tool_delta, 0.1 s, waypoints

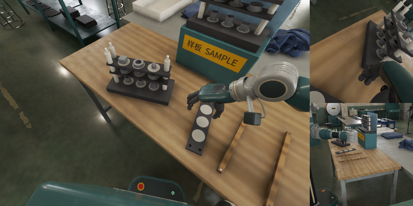R 171 417 240, 1 100 0, -87 1 49, 75, tips 15 2 124, 24 92 126, 7 92 125, -10 40 66, -22 39 59. Base. Camera 504, 0 83 55, 100 0 0

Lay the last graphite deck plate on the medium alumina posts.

R496482515500500494501t500500500i500500500m500500500r500500500l500500500 B500500500
